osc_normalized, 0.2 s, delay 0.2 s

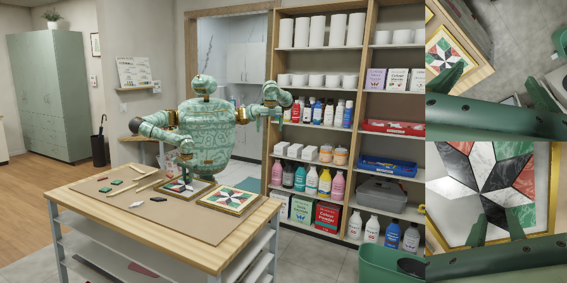R 396 -147 927, 0 0 -100, -66 -75 0, 33. L 482 286 1218, 0 0 -100, 0 100 0, 110. Base. Camera 1949 -208 1555, -96 13 -26, 13 99 0

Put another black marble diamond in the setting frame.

[0.004, 0.001, -0.005, 0.003, 0.006, 0.000, 0.13, 0.000, 0.000, 0.000, 0.000, 0.000, 0.000, -1.00, 0.000, 0.000, 0.000]
